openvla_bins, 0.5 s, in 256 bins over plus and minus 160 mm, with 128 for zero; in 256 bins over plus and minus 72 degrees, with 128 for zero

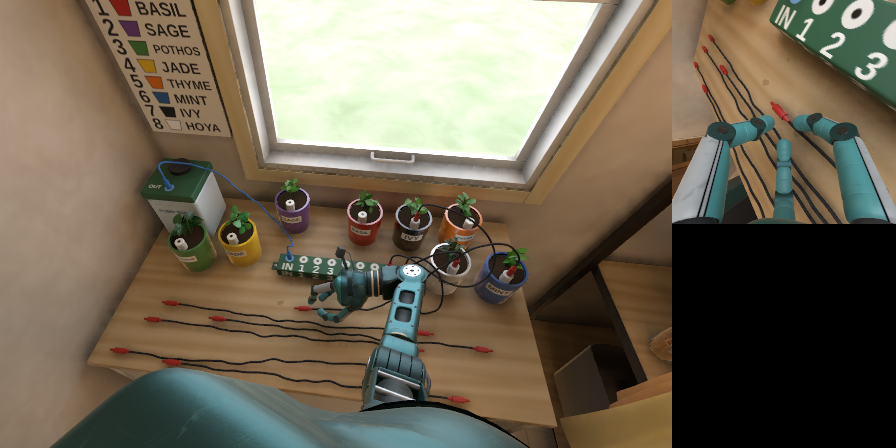R -41 201 827, -69 44 57, 72 44 53, 27, tips 0 -22 152, 19 11 153, -19 11 152. Base. Head 41 52. Camera 814, 0 -62 -78

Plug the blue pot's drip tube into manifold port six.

102 137 141 128 129 130 47 128 128 128 128 128 128 128 128 128 128 128 128 128 128
